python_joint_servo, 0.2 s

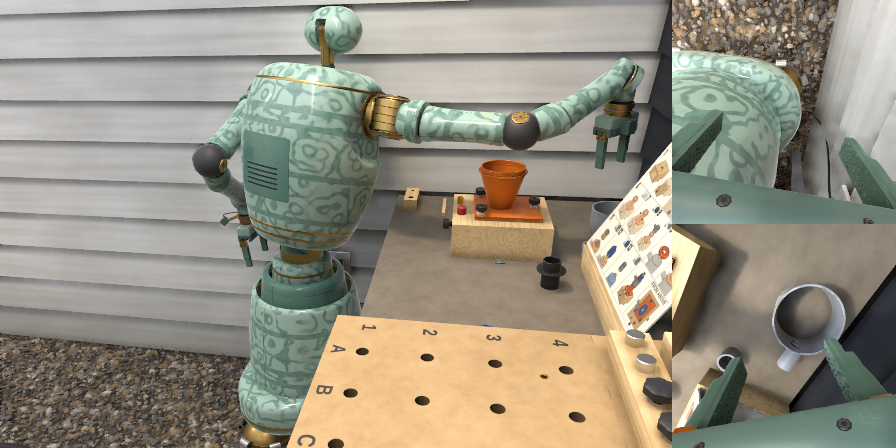R joints 86 76 -39 57 128 -146 139, 459 -676 928, 2 1 -100, 96 -27 2, 74. L joints -56 -14 19 127 42 -65 98, 44 266 537, 6 -10 -99, 91 40 1, 110. Torso joints 172. Base. Camera -1070 -1155 1395, 67 63 -39, 68 -74 -4
right.servo_j([1.505, 1.319, -0.680, 1.001, 2.226, -2.549, 2.434])
right.gripper.move(0.074)
left.servo_j([-0.969, -0.248, 0.323, 2.214, 0.738, -1.136, 1.715])
left.gripper.move(0.110)
torso.move(0.172)
base.move(0.000, 0.000, 0.000)

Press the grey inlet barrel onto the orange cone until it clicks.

right.servo_j([1.672, 1.167, -0.685, 0.743, 2.008, -2.559, 2.292])
left.servo_j([-0.966, -0.248, 0.323, 2.209, 0.735, -1.136, 1.716])
torso.move(0.174)
